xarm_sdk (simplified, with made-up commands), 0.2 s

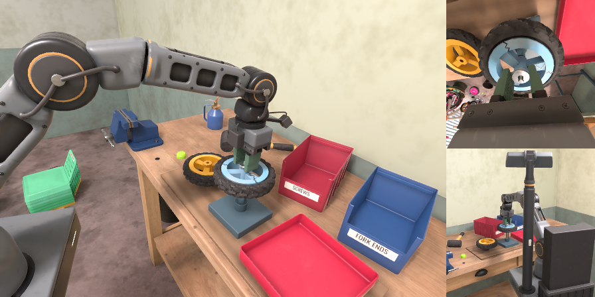R 608 81 187, 0 0 -100, 32 -95 0, 30. Camera 390 -392 519, 27 82 -50, 96 -29 5
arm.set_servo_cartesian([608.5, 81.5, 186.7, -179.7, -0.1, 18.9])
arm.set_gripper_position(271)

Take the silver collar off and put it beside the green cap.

arm.set_servo_cartesian([608.5, 81.5, 202.6, -179.7, -0.2, 18.8])
arm.set_gripper_position(0)
